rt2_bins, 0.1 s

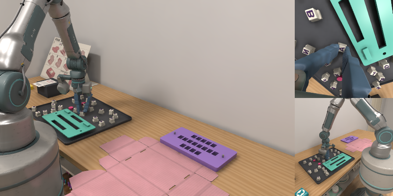R 398 311 787, -1 0 -100, -77 63 0, 15. Base. Camera -66 -869 1371, 55 74 -38, 81 -59 2

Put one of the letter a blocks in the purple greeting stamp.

0 128 127 135 128 128 128 254 128 128 128
